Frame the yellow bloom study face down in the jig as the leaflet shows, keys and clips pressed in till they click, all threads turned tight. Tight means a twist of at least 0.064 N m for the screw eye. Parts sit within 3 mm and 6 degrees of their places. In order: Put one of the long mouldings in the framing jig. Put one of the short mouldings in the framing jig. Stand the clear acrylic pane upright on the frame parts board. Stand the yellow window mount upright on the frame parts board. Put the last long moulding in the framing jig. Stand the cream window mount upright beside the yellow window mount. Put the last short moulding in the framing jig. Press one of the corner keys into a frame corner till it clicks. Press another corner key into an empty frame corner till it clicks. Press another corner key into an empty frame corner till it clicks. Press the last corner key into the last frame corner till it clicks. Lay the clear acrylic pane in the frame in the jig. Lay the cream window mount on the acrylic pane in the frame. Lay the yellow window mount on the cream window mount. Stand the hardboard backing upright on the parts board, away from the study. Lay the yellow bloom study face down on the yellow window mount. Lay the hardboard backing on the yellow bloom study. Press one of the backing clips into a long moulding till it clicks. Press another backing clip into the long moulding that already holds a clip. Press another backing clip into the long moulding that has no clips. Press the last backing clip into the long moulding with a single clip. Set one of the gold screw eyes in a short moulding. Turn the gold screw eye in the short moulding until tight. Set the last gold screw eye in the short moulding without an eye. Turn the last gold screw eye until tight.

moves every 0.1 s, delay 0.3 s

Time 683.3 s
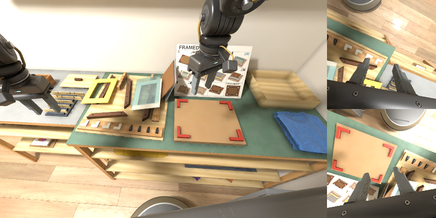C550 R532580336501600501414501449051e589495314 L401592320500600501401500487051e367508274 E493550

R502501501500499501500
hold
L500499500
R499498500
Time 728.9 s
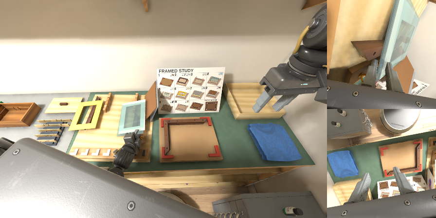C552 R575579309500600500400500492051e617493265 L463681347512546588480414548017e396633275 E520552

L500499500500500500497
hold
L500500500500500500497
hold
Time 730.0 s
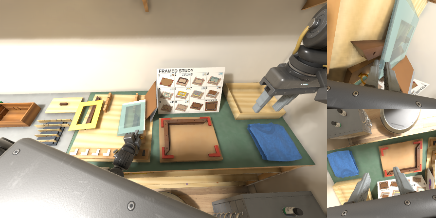C552 R575579309500600500400500492051e617493265 L463681346512546588480414547012e396633274 E520552

L495478501
L495477502e493497493
L495477502500500500497e493498491
L495477503e494498492
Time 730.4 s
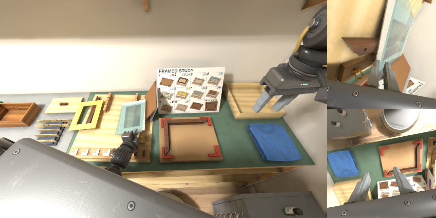C552 R575579309500600500400500492051e617493265 L461675346512547588480415548010e394631274 E520552

L495478504e495498493
L495478506e495498495
L495478507
L495478508
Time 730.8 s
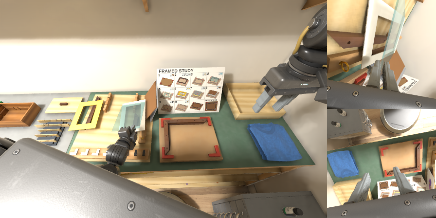C552 R575579309500600500400500492051e617493265 L459666347511547588480415548007e392631272 E520552

L495478508500500500497
L496478508
L497479507e500501498
L498484505500500500506e502503494
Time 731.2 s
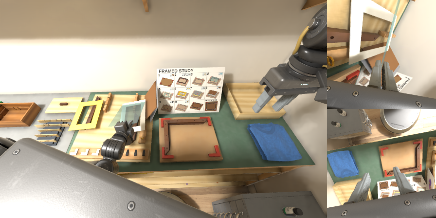C552 R575579309500600500400500492051e617493265 L457656350511547588480415548005e390629272 E520552

L499491502501500500500e501502495
Le500501497
hold
hold
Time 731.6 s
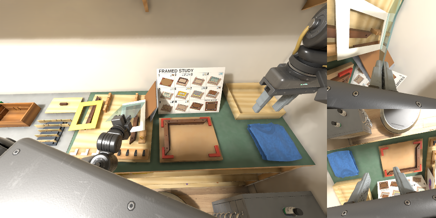C552 R575579309500600500400500492051e617493265 L455649352512547587480415549003e390630271 E520552

hold
L500499500501500500500
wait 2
L500500500500500500490
L499497499501501501500
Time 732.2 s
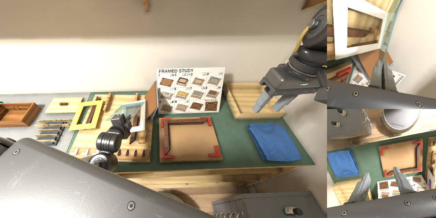C552 R575579309500600500400500492051e617493265 L455649353512546588480415548003e390630271 E520552

L498493498502504503500
L494491495505510507500
L489490492508517511500
L483492491510523515500
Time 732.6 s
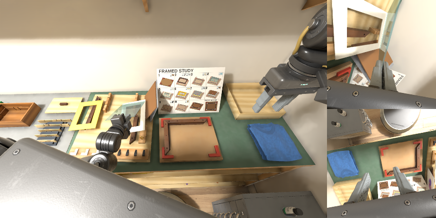C552 R575579309500600500400500492051e617493265 L455648352512546588481414548003e390629271 E520552

L479494490511527518500
L477496493512529520500
L477496497512529521500
L476495503511529521500
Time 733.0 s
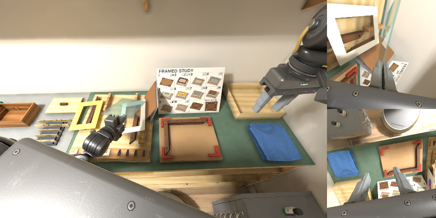C552 R575579309500600500400500492051e617493265 L450645350528540587507408540003e373615275 E520552

L474494508510529521500
L473493512510529521500
L472492515509529522500
L473490518509528522500
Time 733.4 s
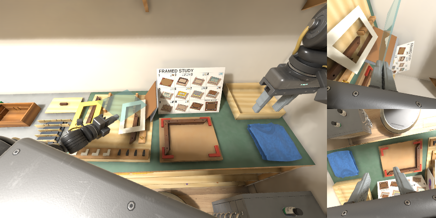C552 R575579309500600500400500492051e617493265 L441643349551538577545412514003e357584284 E520552

L473487522508529523500
L475486524507528523500
L477485526507528522500
L482485525506525520500
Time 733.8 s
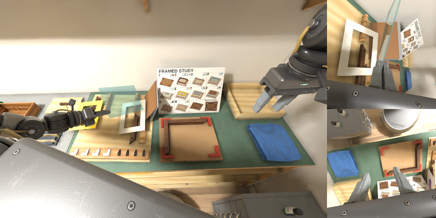C552 R575579309500600500400500492051e617493265 L430640355566549557568430480003e354558292 E520552

L486486525505522519500
L489488524505519517500
L493489522504517515500e504546508
L496490520503516514500e512554516
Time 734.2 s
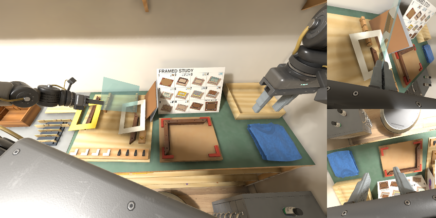C552 R575579309500600500400500492051e617493265 L421634365567566535572455448003e355547295 E520552

L500490520503516514500e521547529
L502491520503516514500
L505492520504515514500
L506492520504515514500
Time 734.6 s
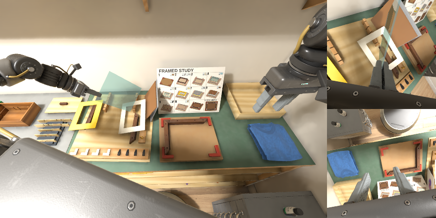C552 R575578309500600500400500492051e617493265 L418629374558578523565472429003e357562298 E520552

L506492520503515514500e527492538
L506492521503515515500e524476535
L506492521504514515500e522468533
L506492521504515515500e524469530
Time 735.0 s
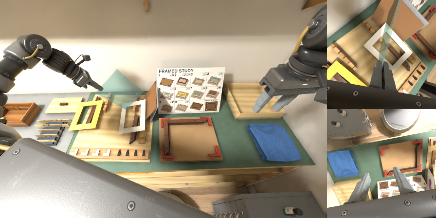C552 R575579309500600500400500492051e617493265 L420626381546588515552487416003e368572312 E520552

L508492523504518517500e531467533
L509490527505522522500e540462534
Re501498500 L508490527506522523500e543463532
L504493522505520521500e537473523
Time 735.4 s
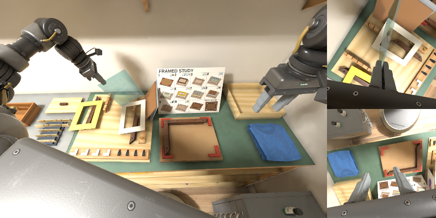C552 R575579309500600500400500492051e617493265 L422623390529595510534500406003e378561326 E520552

L501505513503514515500e525485514
L499515506502508509500e515495508
L498517501501503503500e506501503
hold
